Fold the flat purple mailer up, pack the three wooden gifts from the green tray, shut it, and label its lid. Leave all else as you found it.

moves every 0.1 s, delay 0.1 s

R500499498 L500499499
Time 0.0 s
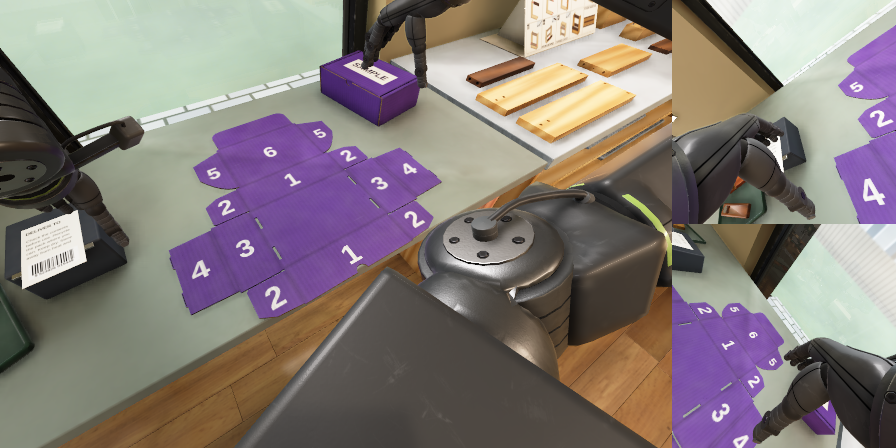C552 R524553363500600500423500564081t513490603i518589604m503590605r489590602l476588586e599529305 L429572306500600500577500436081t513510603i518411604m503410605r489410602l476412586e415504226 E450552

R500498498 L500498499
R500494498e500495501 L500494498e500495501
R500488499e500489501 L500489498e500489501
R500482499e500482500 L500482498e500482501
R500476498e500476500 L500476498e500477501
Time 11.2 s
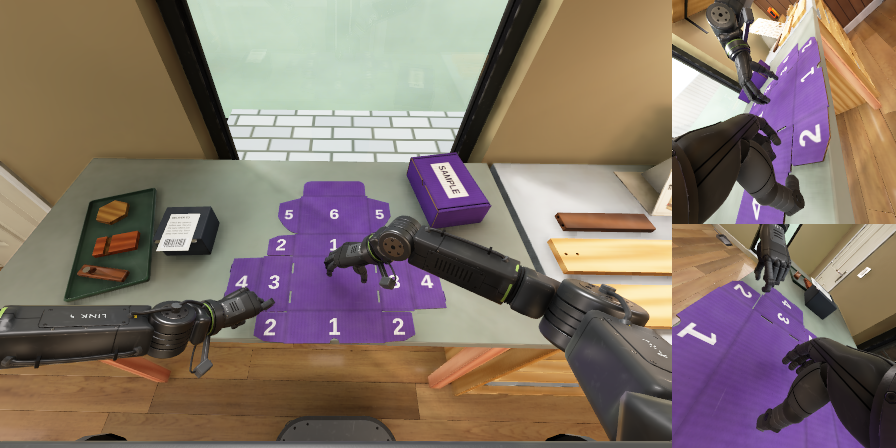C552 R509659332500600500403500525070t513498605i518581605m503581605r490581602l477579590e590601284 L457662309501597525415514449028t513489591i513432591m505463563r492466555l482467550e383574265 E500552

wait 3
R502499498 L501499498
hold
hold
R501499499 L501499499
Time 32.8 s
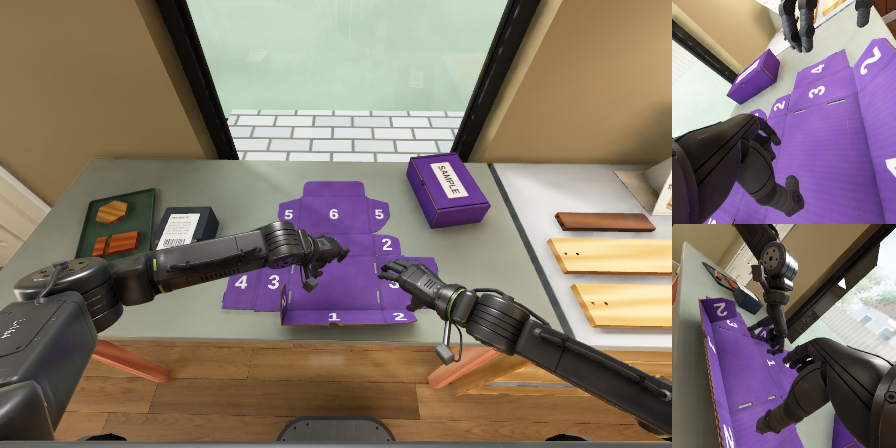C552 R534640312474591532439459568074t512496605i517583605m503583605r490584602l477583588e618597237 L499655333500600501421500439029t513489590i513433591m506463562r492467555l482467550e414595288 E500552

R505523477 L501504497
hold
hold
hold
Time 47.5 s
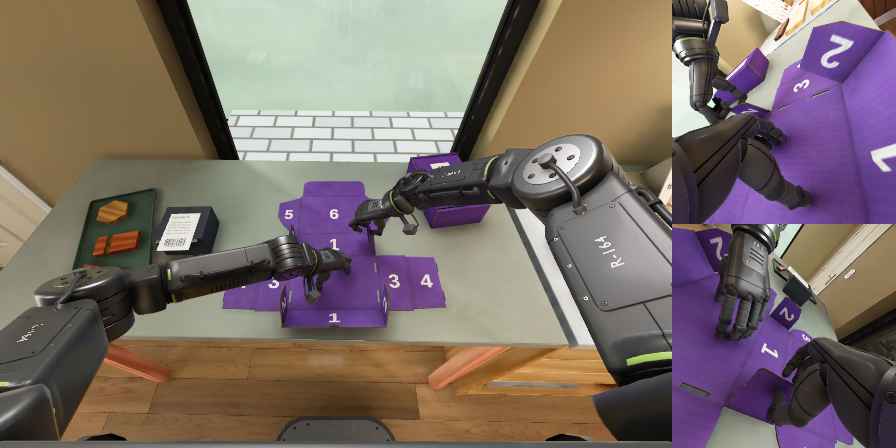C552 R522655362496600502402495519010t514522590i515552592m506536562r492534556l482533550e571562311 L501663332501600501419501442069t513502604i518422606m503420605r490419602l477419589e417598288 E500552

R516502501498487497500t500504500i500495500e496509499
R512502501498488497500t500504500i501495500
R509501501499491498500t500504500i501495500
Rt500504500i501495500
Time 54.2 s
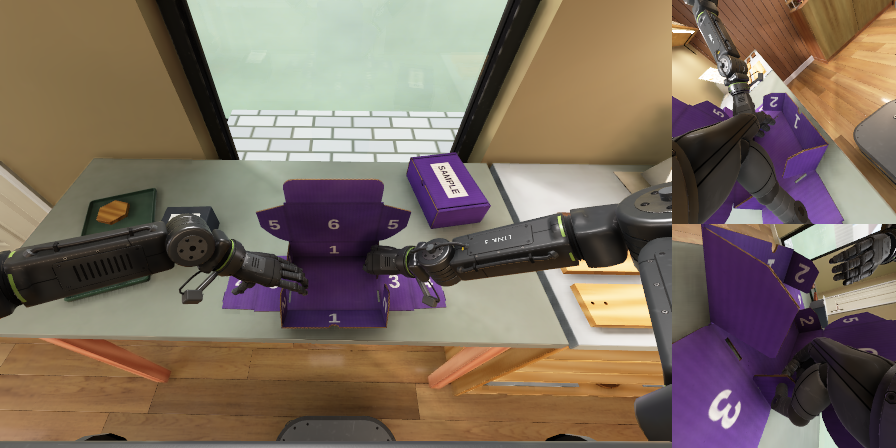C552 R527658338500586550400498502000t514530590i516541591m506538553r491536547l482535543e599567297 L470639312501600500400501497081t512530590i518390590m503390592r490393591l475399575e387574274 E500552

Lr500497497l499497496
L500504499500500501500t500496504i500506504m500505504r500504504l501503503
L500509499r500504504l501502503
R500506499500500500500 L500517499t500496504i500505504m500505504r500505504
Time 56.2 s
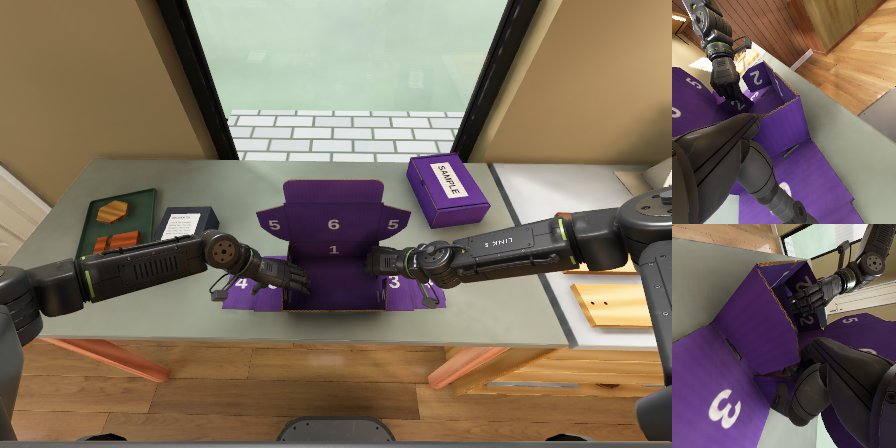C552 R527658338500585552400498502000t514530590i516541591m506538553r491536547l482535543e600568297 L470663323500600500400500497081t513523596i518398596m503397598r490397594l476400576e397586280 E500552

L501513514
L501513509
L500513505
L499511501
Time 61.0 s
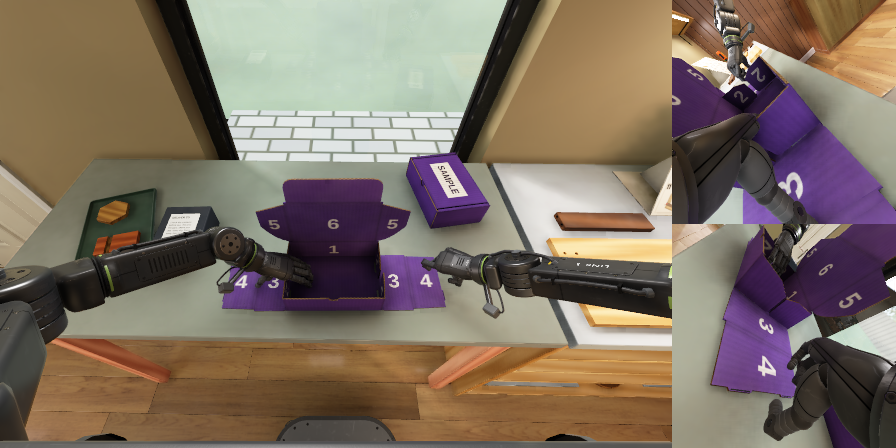C552 R565662334498597525414486549028t513511591i513567591m506536562r492533555l482533550e620570274 L470666329502600502400502497081t513524595i518398596m503397597r490397594l476400576e401589283 E500552

R496512500
R494511500
R492507501
R489504500 Lt500498501
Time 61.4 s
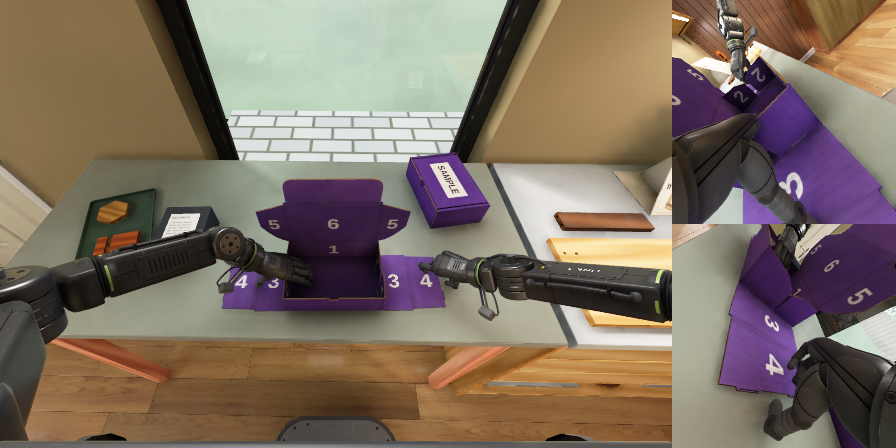C552 R564666334498597525414486549028t513511591i513567591m506536562r492533555l482533550e619574274 L470666329502600502400502497081t513524595i518398596m503397597r490397594l476400576e401589283 E500552

R488501500
R487501500
R489501500t501500500
R491501500
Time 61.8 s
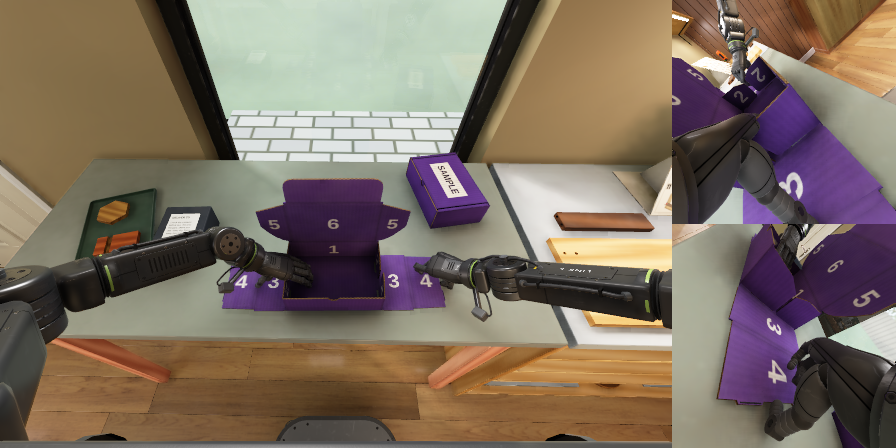C552 R562667335499597525414486549029t512510591i513567591m506536562r492533555l482533550e618574276 L470666329502600502400502497081t513524595i518398596m503397597r490397594l476400576e401589283 E500552

R493500501t503502500
R494498501
R494495501t505503499 L496512498
R494492501
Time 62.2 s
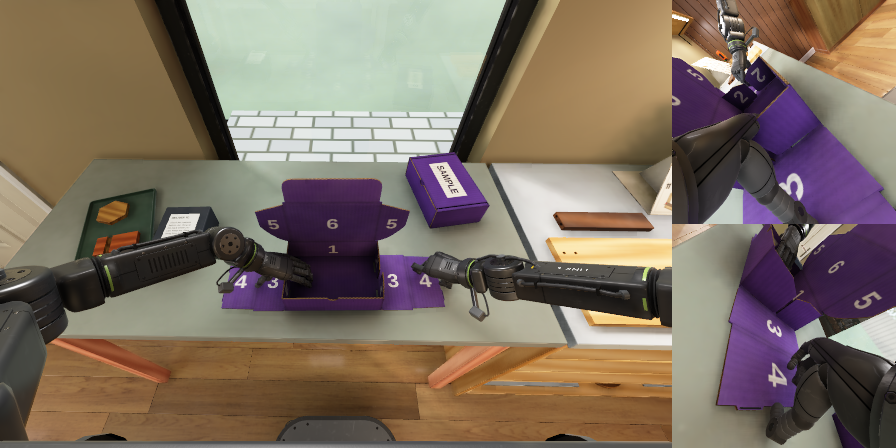C552 R560666335499597525414487549030t510509591i513567591m506536562r492533555l482533550e617574277 L470666329502600501400502497081t513524595i518398596m503398597r490397594l476400576e401589283 E500552

R494487500500500502500t505504498 Lt499498501
R493481500500500503500t505505498
R491473500500500506500
R488466500500501509500t505506497
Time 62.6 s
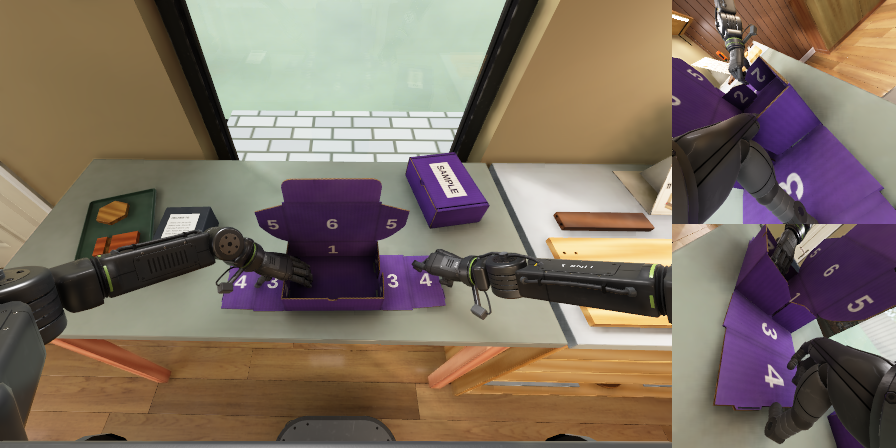C552 R560663335497597525414485548030t511509592i513567591m506536562r492533555l482533550e617572276 L470666329502600502400502497081t513524595i518398596m503397597r490397594l476400576e400589283 E500552

R485461500499501512500 Lm499503502
R482457500499500514500
R479457500499500515500
R476457500499500515500t503500499
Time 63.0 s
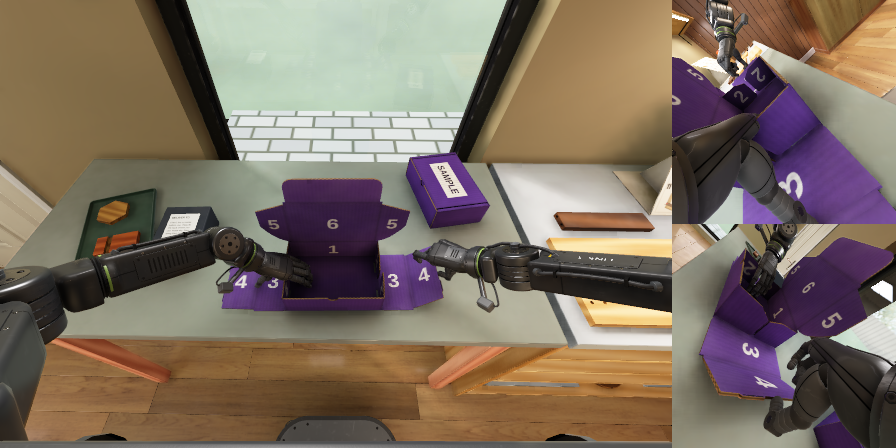C552 R557652335487596525416476549025t514514590i513567591m506536562r492533555l482533550e621567274 L470666329502600502400502497081t513524595i518398596m503397597r490397594l476400576e401589283 E500552

R471460500497499515500t502499500
R468463501496499513500t501498500
R474474501497499509500t500497500
R484485500498499505500 Lm499505502
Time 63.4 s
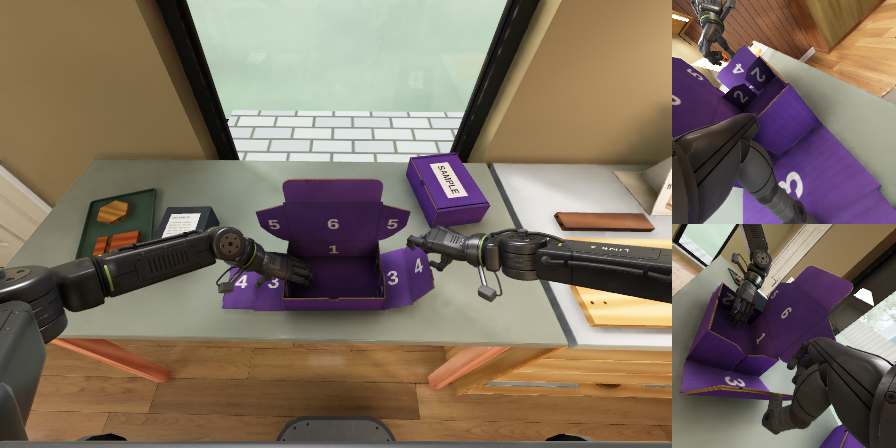C552 R549639334472593522420465549025t516514590i513567591m506536562r492533555l482533550e622563273 L470666329501600502400502497081t513524596i518398596m503396597r490397594l476400576e401589283 E500552

Rt499497500
Rt499498500
Rt499498500
Rt499499500
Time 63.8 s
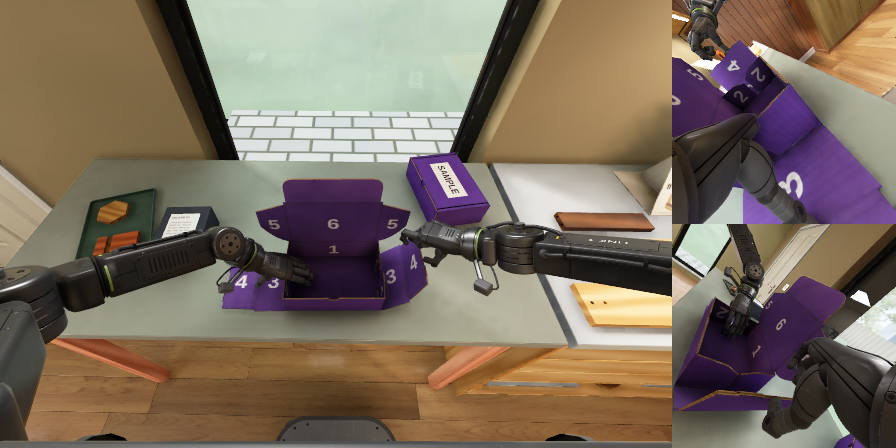C552 R545635334468592520422462549028t514511590i513567591m506536562r492533555l482533550e622562274 L470666329501600502400501497081t513524596i518398596m503397597r490397594l476400576e401589283 E500552

R494499501498499501500
R472490503490494505500e486492524
R448482504482488509500e471484545
R435484504483489509500t500500499e464488550
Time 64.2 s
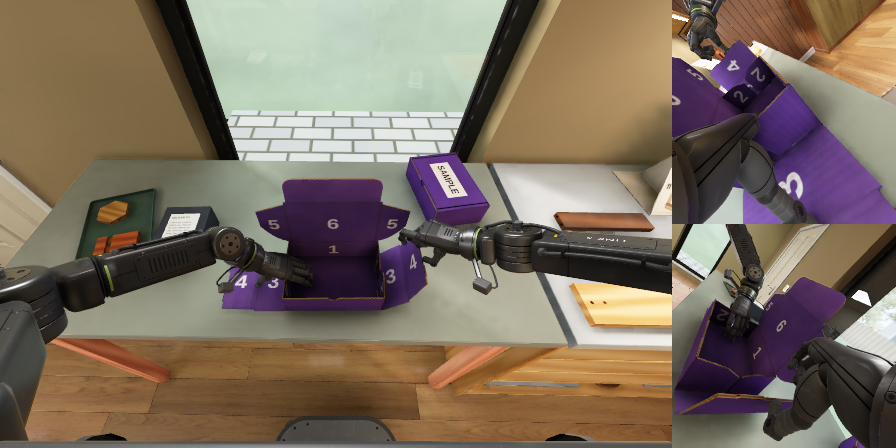C552 R542634334466592517421462549029t513510591i513567591m506536562r492533555l482533550e620562276 L470666329501600502400501497081t513524596i518398596m503397597r490397594l476400576e401589283 E500552

R433493503
R438505501495497502500
R443515499 Lm499505503
R451525499500500496500
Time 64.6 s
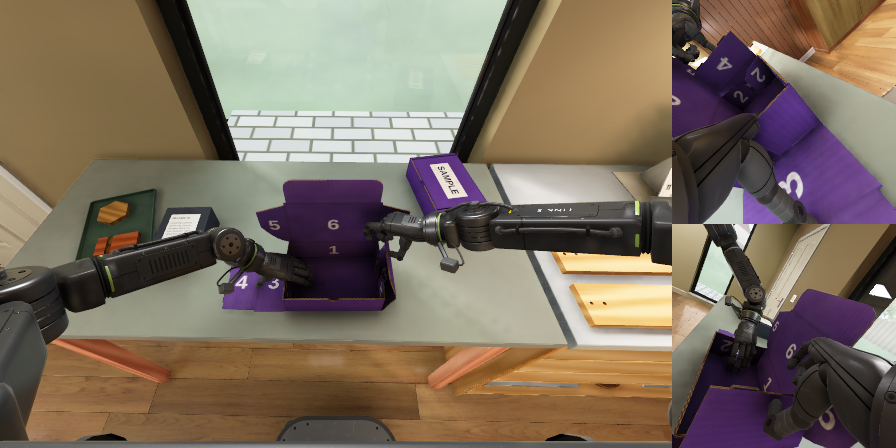C552 R523632335458591500420463547028t513511590i513567591m506536562r492533555l482533550e610560290 L470666329501600502400502497081t513524595i518398596m503397597r490397594l476400576e401589283 E500552

R459532499500500490500
R469539500500500484500 Lt500499500
R479538500500500481500
R494517500501500485500 Lm499506502
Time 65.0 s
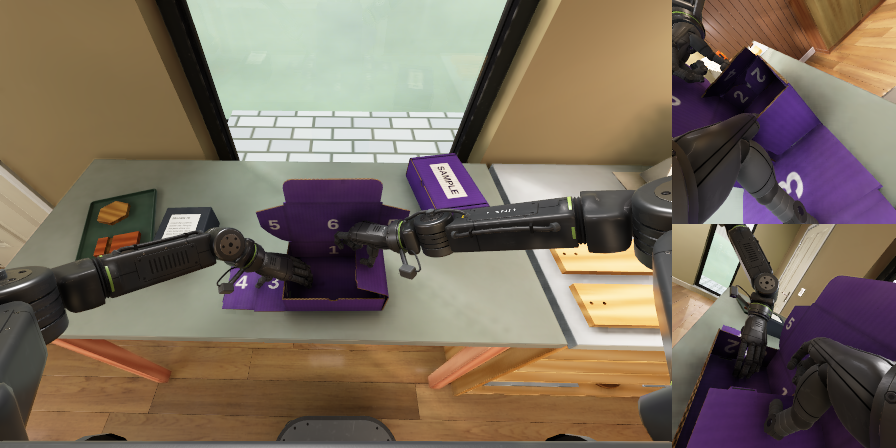C552 R509641334466594499417470546028t513511590i513567591m506536562r492533555l482533550e598564299 L470666329502600502400502497081t513524596i518398596m504397597r490397594l476400576e401589283 E500552

R510491501501500493500t500499500
R526468501501500500500
R538457500500500505500 Lt499501500
R549459500500500509500
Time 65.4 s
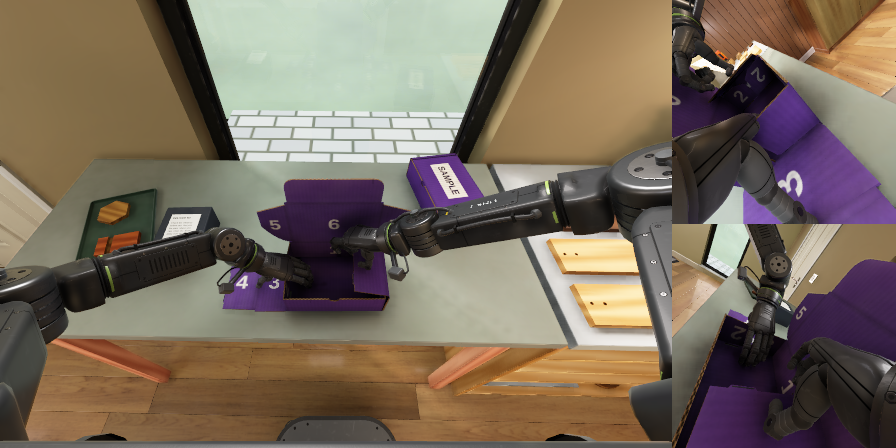C552 R511642334477597500414479546028t513511590i513567591m506536562r492533555l482533550e594557303 L471666329501600502400501497081t513523596i518398596m503396597r490397594l476400576e402589283 E500552

R558466500500500511500 Lt499501500m499506503
R564476501500499513500t500501500
R567486501501496514500
R563501501504491513500
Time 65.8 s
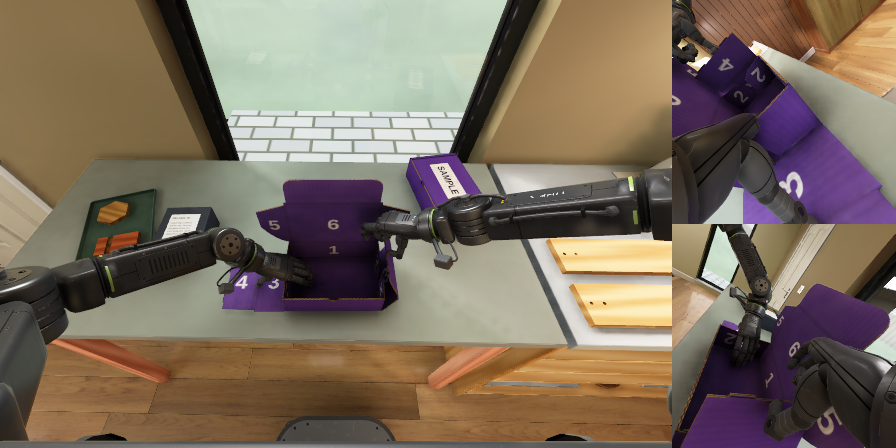C552 R527630334467594500416470546029t513511591i513567591m506536562r492533555l482533550e609551291 L470666329502600502400502497081t513524596i518398596m503397597r490397594l476400576e401589283 E500552

R556516501507486512500
R548528501510483510500
R542535501511482509500
R537538502512481509500 Ll501499499
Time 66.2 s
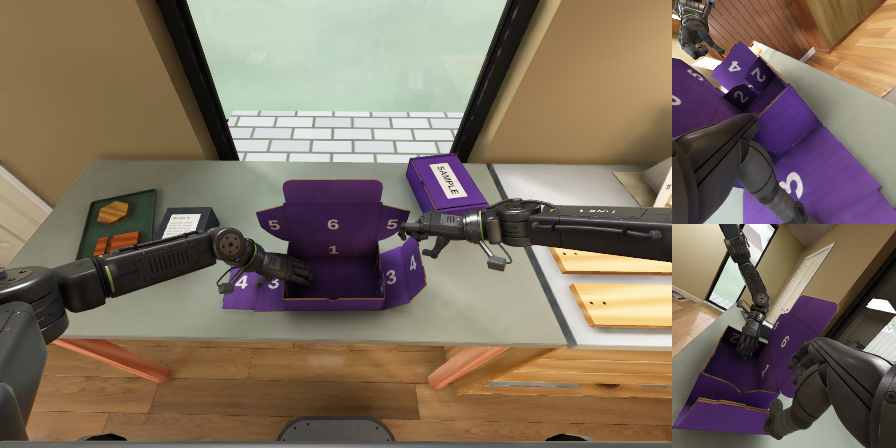C552 R545633335454589501416456533028t513511591i513567591m506536562r492533555l482533550e617559282 L470666329502600502400502497081t512524596i518398596m503398597r490397594l476400576e401589283 E500552

R534538502511481508500 Lt500500499m500505502
R529533501510483507500
R522526500508486506500 Ll501500500
R513517500 Lm500504503
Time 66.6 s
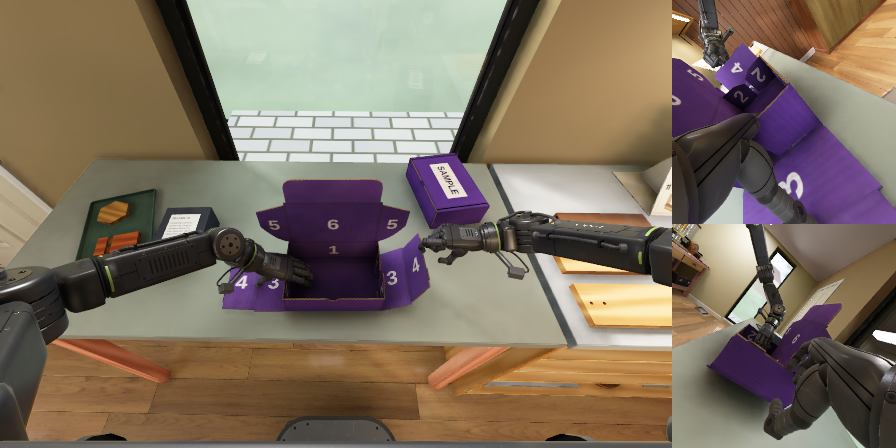C552 R556644336445584501417446510028t513511591i513567591m506536562r492533555l482533550e612570284 L470666329502600502400502497081t513524595i518398596m503398597r490397594l476400576e401589283 E500552

Lt500498501i500501501m500501501
R501503500501498500500 Lt500496503i500503502l500501501
hold
hold
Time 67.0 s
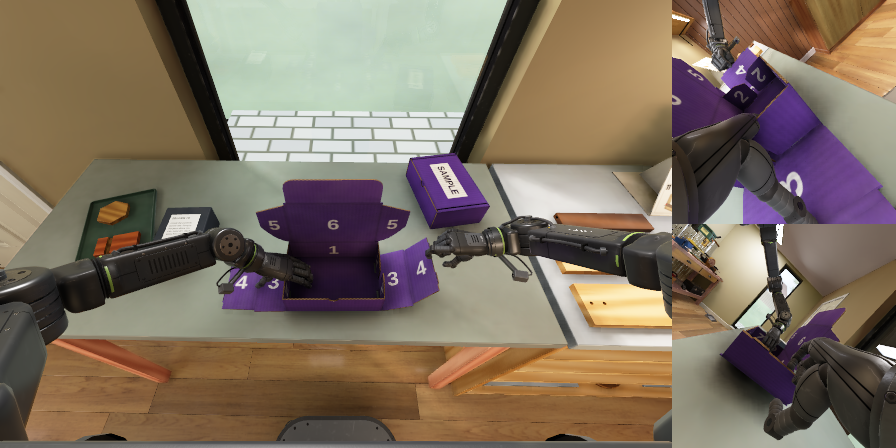C552 R560648336442582500418442501028t513511591i513567591m506536562r492533555l482533550e609575286 L470666329502600502400502497081t513523595i518399597m503397597r490397594l476400576e401589283 E500552

Lt500496502
Lt500495502
Rt501498503i500503505m499500504r500500501
Rt501493509i501510511m499501517r500498510l501498505
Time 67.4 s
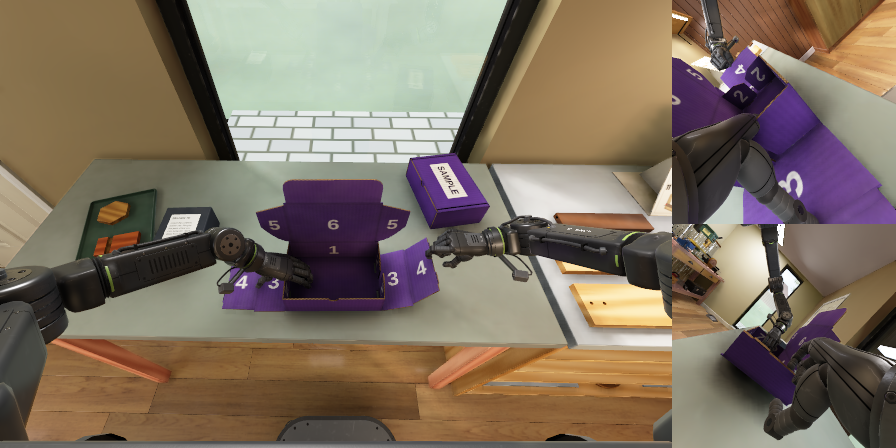C552 R560648336443582500418443501028t513511591i513568591m506536562r492533555l482533550e609575286 L470666329501600502400501497081t513522596i518399597m503397597r490397594l476401577e401589283 E500552

Rt501486512i502517512m498519535r499511535l500500522 Lt500495503
Rt500482509i503515508m498546537r497535545l497520538
Rt500486504i504510502m499546524r498555534l492549533
Rt499492501i502503500m500536508r499547513l494553514
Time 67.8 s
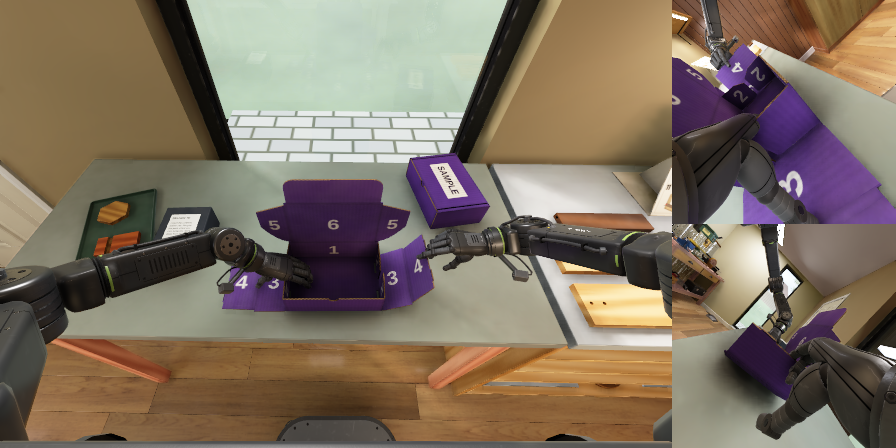C552 R560648336443582500418443501068t514495603i515593602m503559602r490552598l482540582e609575286 L470666329501600502400501497081t513522596i518399597m503397596r490397594l476401577e401589283 E500552

Ri502492504m500530500r500523500l496535497
R499501500t499499500i502489505m500529497r500513498l501511495
Ri502485507m500529495r500514497l500505497
Ri501481508m500529493r500513497
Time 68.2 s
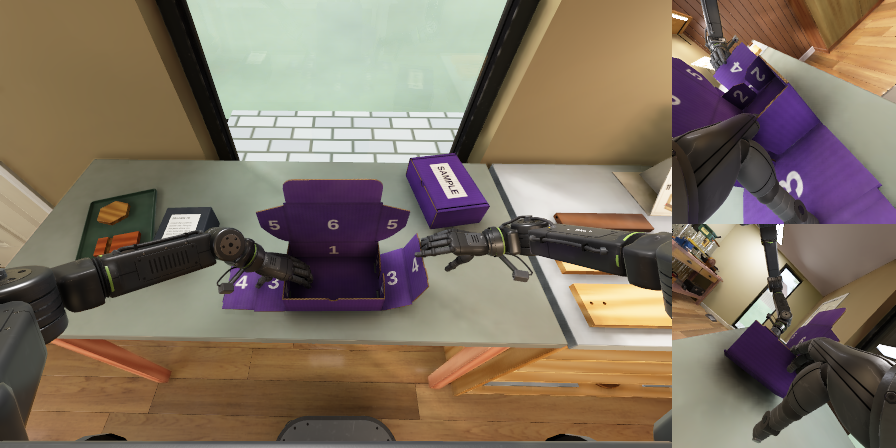C552 R560648336443582500418443502081t513490603i518602598m503578607r490583604l477583588e609575286 L470666329501600502400501497081t513522596i518399597m503397596r490397594l476401577e401589283 E500552

Ri501477510m500527492r500513496
Ri500474510m500525491r500512496
Ri499472510m500524491r500511496 Lt500496502i500501500
Ri499491503r500500499 Lt500498501m500502501
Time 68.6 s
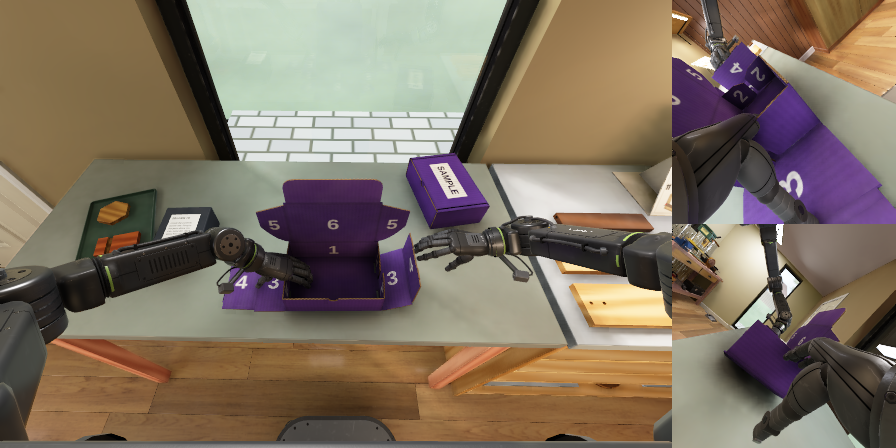C552 R560648336443582500418443501081t513490603i519582606m503603601r490596601l477586587e609575286 L470666329501600502400501497081t513522596i518399597m503397596r490397594l476401577e401589283 E500552

Ri499508498m500489504r500494502
Ri500512497m500483507 Lt500499501i500499500m500501501
R493498500t500504501i500504498m500479506r500491502l500495502 Lt500499500
R480495500
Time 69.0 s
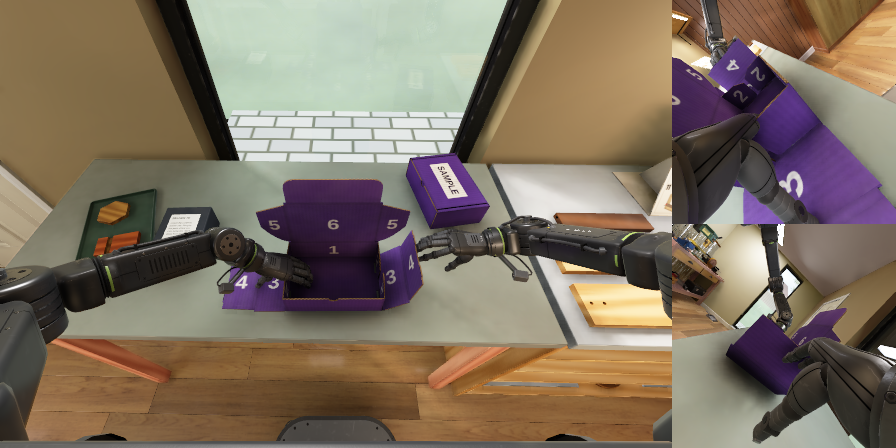C552 R560648336443582500418443501081t513490603i518586605m503595604r490591602l477586587e609575286 L470666329501600502400501497081t513523596i518399597m504397596r490397594l476401577e401589283 E500552

R466491500t500507501i500496500r500495500l500495502
R453487500t500507500i500496500m500495500r500496500l500495502 Lt499500500
R446486500500500499500i500495500m500495500r500496500l500494501
R443489500500500497500t500505500i500496500m500495500r500495500l500495501
